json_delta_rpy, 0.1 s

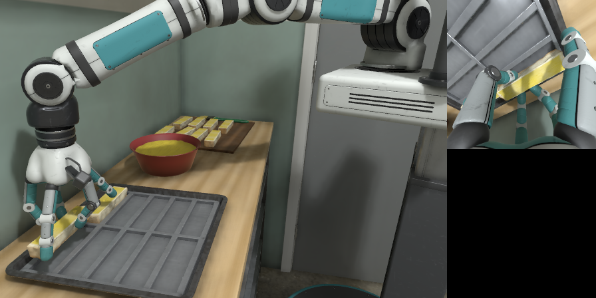R 486 609 873, 3 1 -100, 93 36 4, 32, tips 0 -24 146, 95 -31 142, 14 20 146, -14 20 146, -103 -34 138. Base. Camera -24 902 1205, 49 -80 -34, -85 -52 2

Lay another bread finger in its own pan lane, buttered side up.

{"arm": {"position": {"x": -0.2, "y": -0.2, "z": -6.9}, "grip": 0.11}}
